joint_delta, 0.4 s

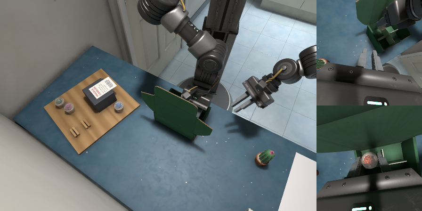R joints 87 -1 -122 81 -63 -24 12, 590 -74 123, 41 -13 -90, -30 -95 0, 47. L joints 86 35 -122 109 -15 -20 -89, 539 94 176, 36 -57 -74, -84 -54 0, 16. Torso joints 925. Base. Camera 978 -73 857, -48 -17 -86, -26 97 -4

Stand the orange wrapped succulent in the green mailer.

R427481468410563477445499 L500501500501500500500500 B500500500
